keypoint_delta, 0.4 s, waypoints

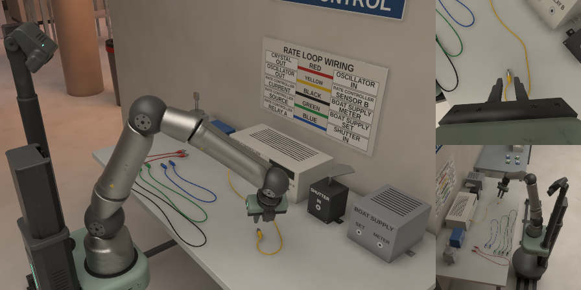R 129 764 1005, -6 87 48, 99 0 12, 25. Base. Camera 846, 0 46 89, 100 0 0

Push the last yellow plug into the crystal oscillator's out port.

R503517490496501498496501501
